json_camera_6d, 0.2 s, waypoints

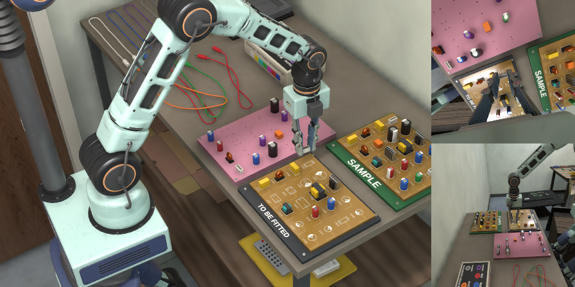R 224 3 1794, 7 73 68, 91 -33 26, 23. Camera 1312, -7 -73 -68
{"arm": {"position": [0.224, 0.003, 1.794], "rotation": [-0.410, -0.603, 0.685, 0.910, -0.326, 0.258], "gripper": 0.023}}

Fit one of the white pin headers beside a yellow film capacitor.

{"arm": {"position": [0.234, 0.012, 1.799], "rotation": [-0.503, -0.569, 0.651, 0.861, -0.392, 0.323], "gripper": 0.015}}
